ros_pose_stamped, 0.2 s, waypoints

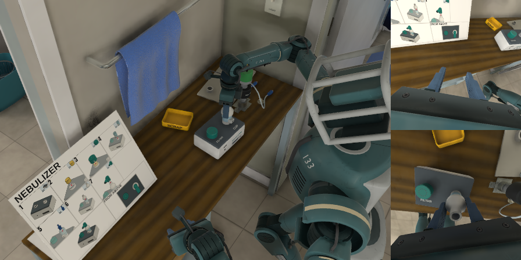R 397 -291 135, 0 0 -100, -2 -100 0, 45. L 424 241 173, 48 -52 -70, -73 -68 1, 48. Base. Camera 246 782 1196, 17 -66 -74, -97 -25 1
right_pose: {position: {x: 0.3972, y: -0.2913, z: 0.1349}, orientation: {x: -1.000, y: 0.008, z: 0.001, w: 0.001}}
right_gripper: {position: 0.0446}
left_pose: {position: {x: 0.4244, y: 0.2411, z: 0.1731}, orientation: {x: 0.848, y: -0.365, z: 0.352, w: 0.156}}
left_gripper: {position: 0.0476}
base: {forward: 0.0000, left: 0.0000, turn_left: 0.000}

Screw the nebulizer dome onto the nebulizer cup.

right_pose: {position: {x: 0.3974, y: -0.2923, z: 0.1354}, orientation: {x: -0.915, y: 0.404, z: 0.000, w: -0.008}}
right_gripper: {position: 0.0405}
left_pose: {position: {x: 0.4239, y: 0.2405, z: 0.1728}, orientation: {x: 0.849, y: -0.363, z: 0.353, w: 0.151}}
base: {forward: -0.0001, left: 0.0006, turn_left: 0.001}
